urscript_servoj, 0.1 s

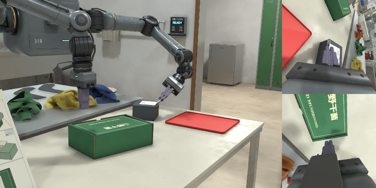R joints 110 20 -121 94 -63 18 73, 518 -108 172, 0 5 -100, 100 -2 0, 1. L joints 95 88 -127 88 -49 58 -121, 347 445 105, 8 -83 -55, -63 -47 62, 2. Torso joints 399. Base. Camera 1584 -776 465, -74 65 -19, 65 76 3
servoj([1.9209, 0.3563, -2.1106, 1.6336, -1.0953, 0.3172, 1.2825]) # right
rq_move(252) # right
servoj([1.6612, 1.5388, -2.2244, 1.5427, -0.8494, 1.0045, -2.1176]) # left
rq_move(250) # left
set_torso([0.399])
set_base([0.000, 0.000, 0.0000])

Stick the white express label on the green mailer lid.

servoj([1.9234, 0.3604, -2.1111, 1.6387, -1.0971, 0.3172, 1.2824]) # right
rq_move(240) # right
servoj([1.6549, 1.5402, -2.2301, 1.5560, -0.8337, 0.9824, -2.1160]) # left
rq_move(255) # left
set_base([0.000, 0.000, -0.0001])
